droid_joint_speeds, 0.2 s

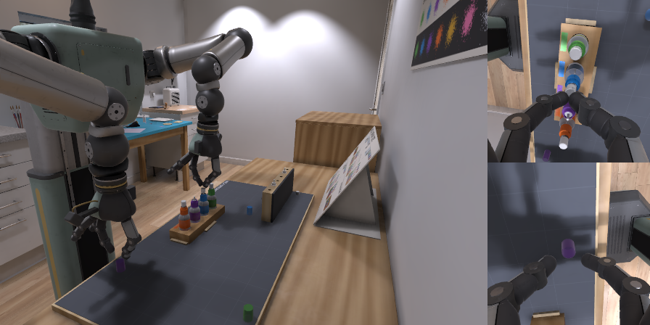R joints 104 52 -126 131 -66 -7 -15, 362 -248 74, -5 1 -100, -100 1 5, 26, tips 0 -23 145, 23 102 129, 0 21 147, -23 102 129. L joints 106 15 -111 111 -69 15 5, 418 30 146, -12 0 -99, 99 0 -12, 0, tips 0 9 145, 23 -103 129, 0 -8 147, -23 -103 129. Torso joints 753. Base. Camera 815 -634 440, -36 89 -29, 92 38 2

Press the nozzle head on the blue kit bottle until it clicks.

[0.00, 0.00, 0.00, 0.00, 0.00, 0.00, 0.00, 0.79, 0.000, 0.000, 0.000, 0.000, 0.000, 0.000, 0.000, 0.000, 0.000, 0.000, 0.000, 0.000, -0.02, 0.00, -0.01, -0.02, 0.01, -0.01, -0.01, 1.00, 0.000, -0.041, -0.025, 0.000, 0.022, 0.016, 0.000, 0.067, -0.039, 0.000, 0.012, 0.011, 0.000, 0.000, 0.000, 0.00]
